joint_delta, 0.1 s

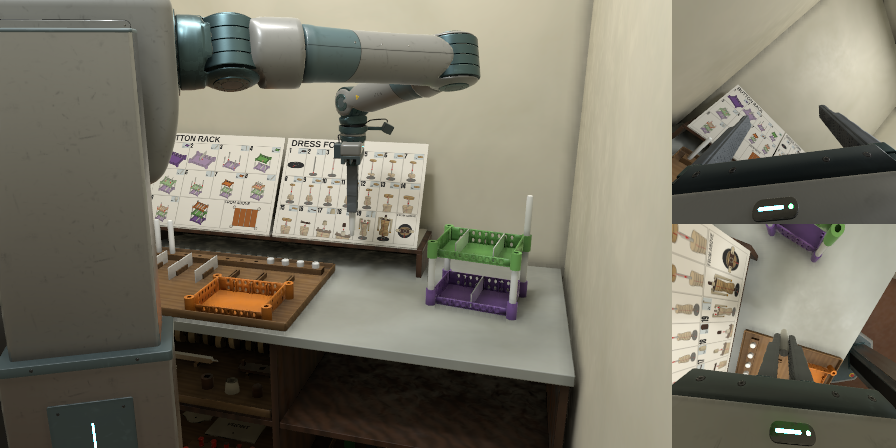R joints 65 87 -83 113 -98 73 -43, 425 -552 226, 0 0 -100, -94 34 0, 15. L joints -8 21 -24 121 -17 9 92, 524 67 347, 74 -56 37, -57 -25 78, 128. Torso joints 831. Base. Camera -1023 -166 624, 93 -22 -28, -23 -97 0

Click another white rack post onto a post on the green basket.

R486580499488532474408485 B500500500
